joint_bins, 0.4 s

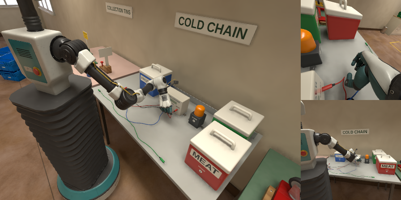R joints 0 46 81 13 -109 157, 266 -645 91, 14 -33 -94, -94 -35 -1, 15, tips 17 26 107, 17 68 108, 6 43 74, -10 40 66, -21 39 60. Torso joints 447. Base. Camera -529 -756 771, 76 26 -60, 35 -94 4

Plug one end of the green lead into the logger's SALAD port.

128 128 128 128 128 128 39 128 128 128 128 128 128 128 128 128 128 128 128 128 128 128 128 138 133 101
